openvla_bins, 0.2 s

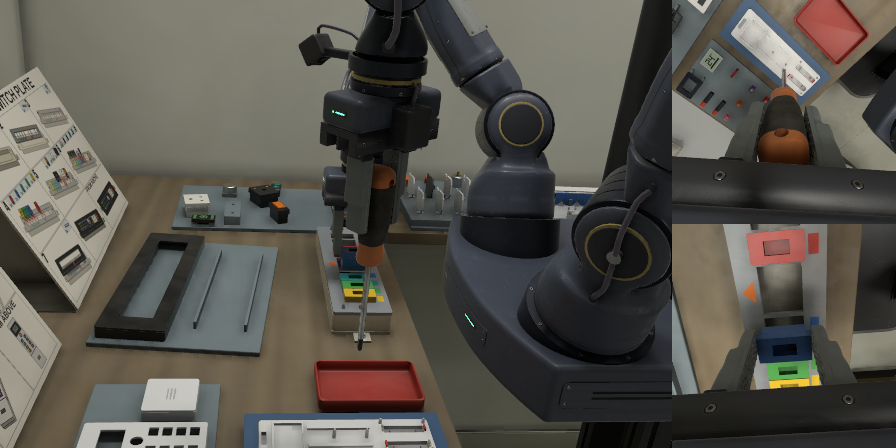R 30 34 1079, -8 92 38, 99 3 13, 45. L 36 -9 675, -7 92 39, 72 -22 65, 33. Base. Camera 529, 7 -92 -38

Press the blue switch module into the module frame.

128 128 128 128 128 128 82 128 128 128 128 128 128 0 128 128 128
